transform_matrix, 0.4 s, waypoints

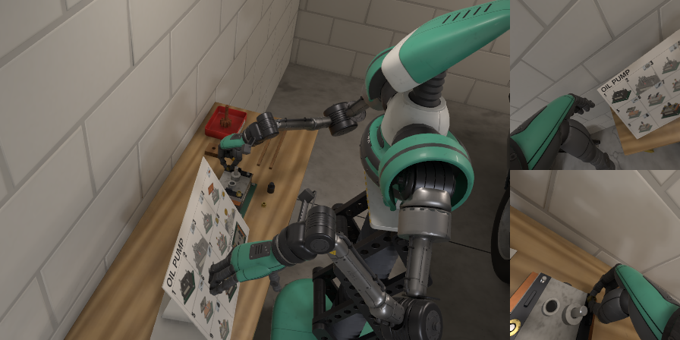R 469 -145 86, 0 0 -100, 94 -34 0, 0, tips 11 38 123, 17 57 124, 7 44 64, -10 42 57, -21 41 52. L 372 466 342, 0 0 -100, -100 0 0, 96, tips 15 12 123, 21 -106 124, 4 -106 125, -13 -107 122, -28 -104 102. Base. Camera 390 1023 1132, 0 -74 -67, -99 -9 11
right matrix: 0.339 0.941 -0.002 0.469 0.941 -0.339 0.002 -0.145 0.001 -0.002 -1.000 0.086; gripper: 0.000; thumb: 0.011 0.038 0.123; index: 0.017 0.057 0.124; middle: 0.007 0.044 0.064; ring: -0.010 0.042 0.057; little: -0.021 0.041 0.052
left matrix: -0.001 -1.000 0.002 0.372 -1.000 0.001 0.000 0.466 0.000 -0.002 -1.000 0.342; gripper: 0.096; thumb: 0.015 0.012 0.123; index: 0.021 -0.106 0.124; middle: 0.004 -0.106 0.125; ring: -0.013 -0.107 0.122; little: -0.028 -0.104 0.102
base: 0.000 0.000 0.000

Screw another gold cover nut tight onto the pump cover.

right matrix: -0.123 0.992 0.000 0.469 0.992 0.123 0.002 -0.145 0.002 0.000 -1.000 0.083; gripper: 0.004; thumb: 0.014 0.032 0.123; index: 0.016 0.061 0.124; middle: 0.007 0.043 0.066; ring: -0.010 0.041 0.058; little: -0.021 0.040 0.054
left matrix: -0.001 -1.000 0.001 0.373 -1.000 0.001 0.001 0.466 -0.001 -0.001 -1.000 0.342
